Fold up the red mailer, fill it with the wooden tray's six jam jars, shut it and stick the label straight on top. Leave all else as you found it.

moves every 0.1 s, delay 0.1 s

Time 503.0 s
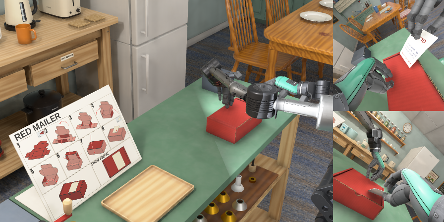C530 R600705643448578535437437546013t515532624i524561625m507560625r490540566l479539560e698718667 L561716648512599493452500413013t515465624i521442625m503431630r488441622l472439609e574663554

Rt500504500i500495500m500495500 L470484460m500509496e490491474
Rt500504500i500495500m500495500 L476487469m500507497
Rt500504500i500495500m500495500 L488495485
Rt500504500i500495500
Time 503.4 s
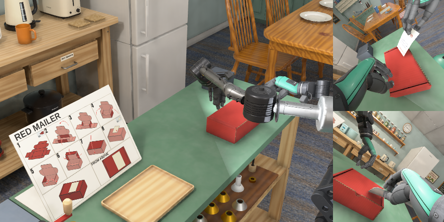C530 R600705642448578535437437546002t515537624i524555626m507553626r490540566l479539560e698718667 L551711634512599494452500412008t515465624i521442625m504441626r488441622l472439609e571660545

Rt500501499i499499499m500499499
R498497500500501501500t501506498i499498499m499497498r500500499l500500499
R495492499501502503500t501511496i498496498m499494497r500500497l501500497
R491490499501503505500t501513496i499495498m499494497
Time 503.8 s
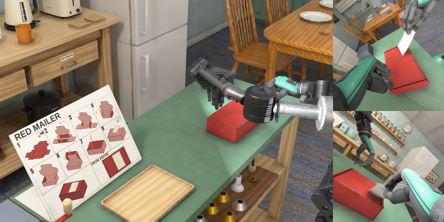C530 R600704642448577536438437546000t515539624i523553625m506551625r490540565l478539559e697719666 L551711634512599493452500412008t515465624i521442625m504442626r488441622l472439609e571660546

R487490499501503505500i499493498m500494497r500500497l501501497
R482492500502504506500r500500497l501501497
R477495499502504507500m499493497
R472497499501505507500r500500497l500500498
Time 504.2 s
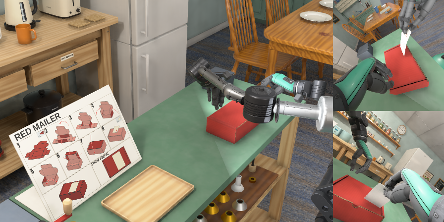C530 R593700642443572541446431548000t515540624i524551625m507551625r490540561l479540555e690720662 L550711634512599493452500412008t515465624i521442625m504442626r488441622l472439609e571660546

R468499499501505507500t501512495l500500498
R466500499502505508500r500501497l500500498e474499489
R466501499502505508500e475497490
R474500499502504506500
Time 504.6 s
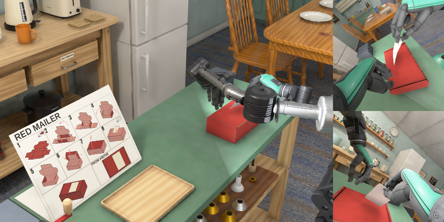C530 R577700642439564547459424551000t515540624i524551625m505550625r490541558l479540552e678720657 L550711634512599493452500412008t515465624i521442625m504442626r488441622l472439609e571660546

R488500500501502503500m500495497r500501498l500501499
R498500500
L501499500
Rr499501499l500501499
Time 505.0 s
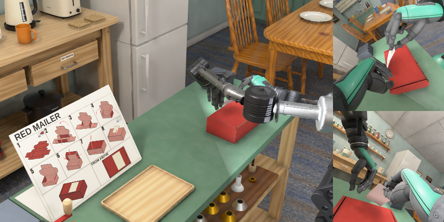C530 R574700642438562549462422551000t515540624i524551625m506550625r490542556l479541551e676720655 L551711634512599493452500412008t515465624i521442625m504442626r488441622l472439609e571660546

hold
hold
R501500499
hold
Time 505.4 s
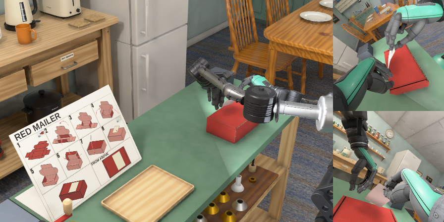C530 R574700642438562549462422551000t515540624i524551625m506550625r490542556l478542551e676720655 L550711634512599493452500412008t515465624i521442625m504442626r488441622l472439609e571660546

hold
hold
R499501501503496498500
R498503502505492496500
